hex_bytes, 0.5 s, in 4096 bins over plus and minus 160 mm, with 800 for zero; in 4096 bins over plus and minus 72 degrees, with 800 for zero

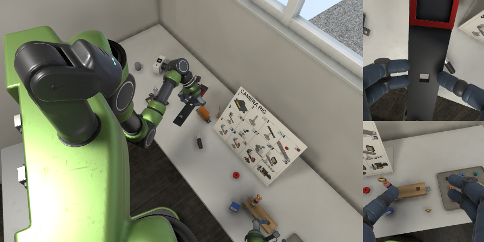R 327 1036 173, 65 64 40, 52 0 -85, 69, tips 0 -44 146, 12 42 147, -12 42 147. L 52 1110 790, 2 100 0, 85 -2 -53, 33, tips 0 25 126, 12 -25 130, -12 -25 130. Base. Camera 2124, 0 85 53, 100 0 0

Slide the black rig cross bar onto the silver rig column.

80080080080080080072B8008008008008008008008008009274CF80B7E38225B5DAB800800800800800800800800800800800800
